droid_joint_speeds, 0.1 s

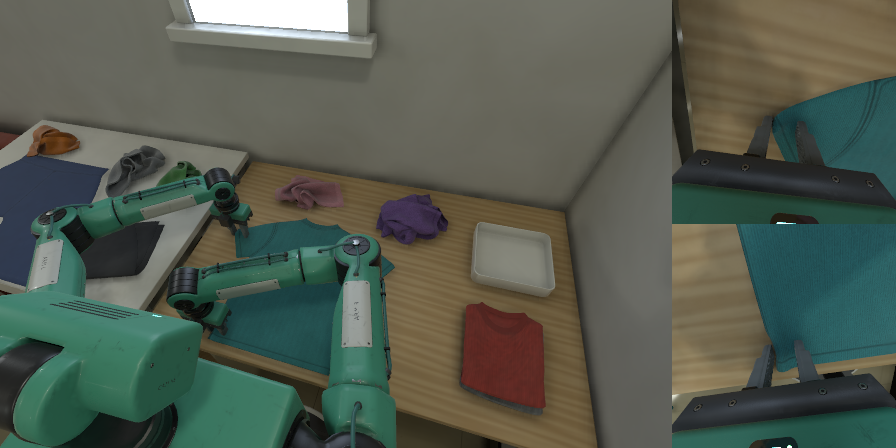R joints 80 -10 -96 106 79 -89 116, 308 180 14, 0 -1 -100, 0 -100 1, 28. L joints 79 47 -87 96 82 -86 49, 613 265 14, 0 0 -100, -1 -100 0, 32. Torso joints 506. Base. Camera 50 -264 871, 60 22 -77, 28 -96 -5

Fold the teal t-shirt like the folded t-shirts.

[0.02, -0.01, -0.01, -0.01, 0.03, -0.05, 0.00, 0.78, -0.02, 0.00, 0.03, 0.01, 0.03, 0.05, 0.00, 0.77, 0.000, 0.000, 0.000, 0.00]
